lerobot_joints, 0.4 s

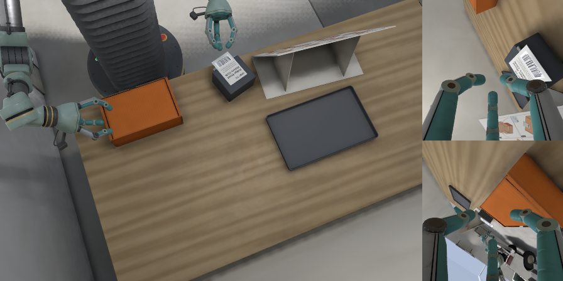R joints 48 21 -12 77 117 -122 -120, 601 -144 972, 13 75 -64, -98 -1 -22, 66, tips 0 -41 147, 35 20 147, -35 20 147. L joints 41 79 -75 137 -5 -51 112, 480 298 966, 91 -24 -35, -36 -2 -93, 29, tips 0 22 147, 19 -11 146, -20 -11 147. Torso joints 384. Base. Camera 1026 19 1956, -24 12 -96, 37 93 2
{"right_j1.pos": 48.3, "right_j2.pos": 21.1, "right_j3.pos": -12.1, "right_j4.pos": 77.4, "right_j5.pos": 116.8, "right_j6.pos": -121.6, "right_j7.pos": -119.7, "right_grip.pos": 46, "right_thumb_x.pos": 0.0, "right_thumb_y.pos": -40.9, "right_thumb_z.pos": 146.6, "right_index_x.pos": 35.5, "right_index_y.pos": 20.4, "right_index_z.pos": 146.8, "right_middle_x.pos": -35.3, "right_middle_y.pos": 20.2, "right_middle_z.pos": 146.6, "left_j1.pos": 41.2, "left_j2.pos": 79.3, "left_j3.pos": -75.1, "left_j4.pos": 136.6, "left_j5.pos": -4.9, "left_j6.pos": -50.7, "left_j7.pos": 111.9, "left_grip.pos": 20, "left_thumb_x.pos": 0.0, "left_thumb_y.pos": 22.4, "left_thumb_z.pos": 146.8, "left_index_x.pos": 19.0, "left_index_y.pos": -11.5, "left_index_z.pos": 146.2, "left_middle_x.pos": -19.6, "left_middle_y.pos": -11.0, "left_middle_z.pos": 146.8, "t1.pos": 384.0, "forward.pos": 0.0, "left.pos": 0.0, "turn_left.pos": 0.0}

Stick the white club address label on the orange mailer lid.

{"right_j1.pos": 49.4, "right_j2.pos": 20.1, "right_j3.pos": -11.8, "right_j4.pos": 73.9, "right_j5.pos": 115.6, "right_j6.pos": -121.6, "right_j7.pos": -121.7, "right_grip.pos": 47, "right_thumb_x.pos": 0.0, "right_thumb_y.pos": -40.9, "right_thumb_z.pos": 146.6, "right_index_x.pos": 35.2, "right_index_y.pos": 19.9, "right_index_z.pos": 146.1, "right_middle_x.pos": -35.4, "right_middle_y.pos": 20.2, "right_middle_z.pos": 146.6, "left_j1.pos": 41.9, "left_j2.pos": 78.0, "left_j3.pos": -75.2, "left_j4.pos": 134.7, "left_j5.pos": -3.8, "left_j6.pos": -49.8, "left_j7.pos": 110.8, "left_grip.pos": 21, "left_thumb_x.pos": 0.0, "left_thumb_y.pos": 21.6, "left_thumb_z.pos": 146.2, "left_index_x.pos": 19.3, "left_index_y.pos": -11.7, "left_index_z.pos": 146.4, "left_middle_x.pos": -20.0, "left_middle_y.pos": -11.1, "left_middle_z.pos": 146.9, "t1.pos": 383.9, "forward.pos": -46.9, "left.pos": 0.0, "turn_left.pos": -0.5}
